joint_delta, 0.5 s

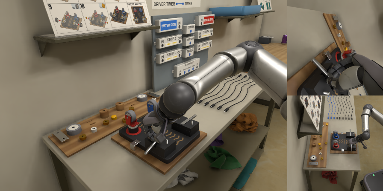R joints 121 61 62 133 -117 -91 83, 432 -197 70, -8 -24 -97, 95 -31 0, 7, tips 11 30 104, 19 49 105, 4 49 106, -9 36 47. Torso joints 703. Base. Camera 250 250 426, 40 -82 -40, -91 -42 -5

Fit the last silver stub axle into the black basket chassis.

R499499499500499501502508t500495500i500505500m500505500r500500500 B500500500
